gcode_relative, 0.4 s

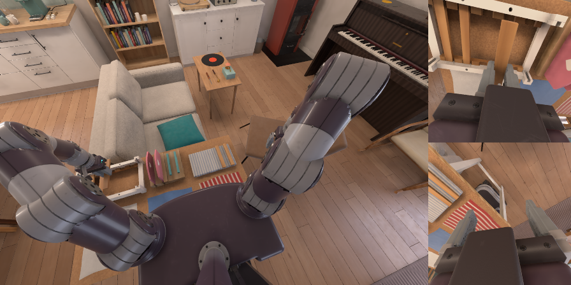R 245 -421 252, 0 1 -100, -48 -88 -1, 94. L 403 410 168, -1 -1 -100, 0 -100 1, 21. Base. Camera 7 -21 860, 50 -16 -85, -30 -95 0

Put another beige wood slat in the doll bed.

T1 G91 G1 X0.1 Y0.4 Z0.1
T2 G91 G1 X3.0 Y36.6 Z-60.1 A0.0 B0.0 C0.0 S0.0
